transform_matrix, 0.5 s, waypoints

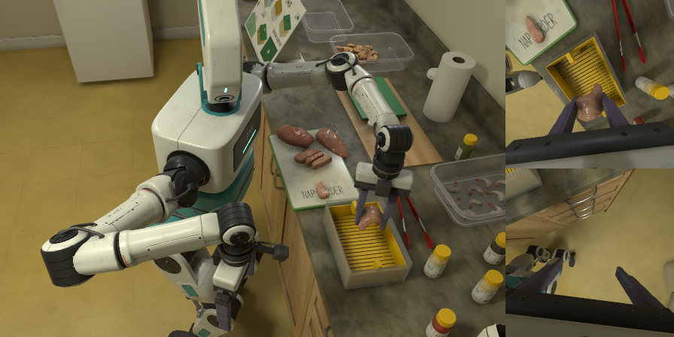R 269 -395 159, 0 0 -100, 0 -100 0, 128. L 507 -61 132, 1 -13 -99, 99 13 0, 53. Base. Camera 451 -846 1048, -23 66 -71, 94 34 2
right matrix: 1.000 0.000 0.001 0.269 0.000 -1.000 -0.001 -0.395 0.001 0.001 -1.000 0.159; gripper: 0.128
left matrix: -0.126 0.992 0.012 0.507 0.983 0.126 -0.133 -0.061 -0.133 -0.005 -0.991 0.132; gripper: 0.053
base: 0.000 0.000 0.000

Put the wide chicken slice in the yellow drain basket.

right matrix: 1.000 0.000 0.000 0.269 0.000 -1.000 0.001 -0.395 0.000 -0.001 -1.000 0.159
left matrix: -0.470 0.880 0.064 0.531 0.872 0.474 -0.121 -0.098 -0.137 -0.001 -0.991 0.119; gripper: 0.052
